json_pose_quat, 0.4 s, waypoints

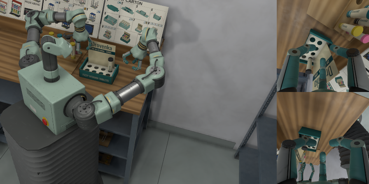R 534 -5 191, -17 30 -94, -96 -26 9, 37, tips 0 -27 132, 23 13 133, -23 13 133. L 421 299 184, 14 7 -99, -1 100 7, 45, tips 0 30 146, 26 -15 146, -26 -15 147. Base. Camera -488 -899 1232, 58 46 -68, 69 -72 11
{"right": {"position": [0.534, -0.005, 0.191], "rotation": [0.067, -0.779, 0.603, 0.160], "gripper": 0.037, "thumb": [0.000, -0.027, 0.132], "index": [0.023, 0.013, 0.133], "middle": [-0.023, 0.013, 0.133]}, "left": {"position": [0.421, 0.299, 0.184], "rotation": [0.070, -0.002, 0.997, 0.037], "gripper": 0.045, "thumb": [0.000, 0.030, 0.146], "index": [0.026, -0.015, 0.146], "middle": [-0.026, -0.015, 0.147]}, "base": [0.000, 0.000, 0.000]}

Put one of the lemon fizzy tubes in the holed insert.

{"right": {"position": [0.534, -0.006, 0.190], "gripper": 0.038, "thumb": [0.000, -0.027, 0.133], "middle": [-0.024, 0.013, 0.133]}, "left": {"position": [0.438, 0.425, 0.177], "rotation": [0.072, 0.002, 0.997, 0.038], "index": [0.027, -0.015, 0.146]}}
